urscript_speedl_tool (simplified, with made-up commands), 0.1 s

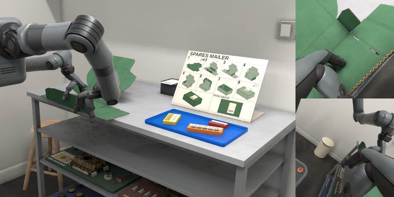R -258 465 1360, -15 98 15, -73 -21 65, 86, tips 17 -6 124, 28 95 127, 6 99 124, -17 100 121. L -352 473 1596, -23 95 -19, -75 -30 -60, 92, tips 16 7 123, 29 -103 125, 6 -99 125, -18 -103 121. Base. Camera 1307, 1 28 96, 100 -2 0

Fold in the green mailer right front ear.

right: speedl(in_tool([-0.033, 0.014, 0.000, 0.00, -0.02, 0.04]), a=5)
right: rq_move(24)
right: set_thumb([0.000, 0.000, 0.000])
right: set_index([0.000, 0.000, 0.000])
right: set_middle([0.000, 0.000, 0.000])
right: set_ring([0.000, 0.000, 0.000])
left: speedl(in_tool([0.000, 0.000, 0.000, 0.00, 0.00, 0.00]), a=5)
left: rq_move(7)
left: set_thumb([0.000, 0.000, 0.000])
left: set_index([0.000, 0.000, 0.000])
left: set_middle([0.000, -0.011, 0.002])
left: set_ring([0.000, 0.000, 0.000])
set_base([0.000, 0.000, 0.00])
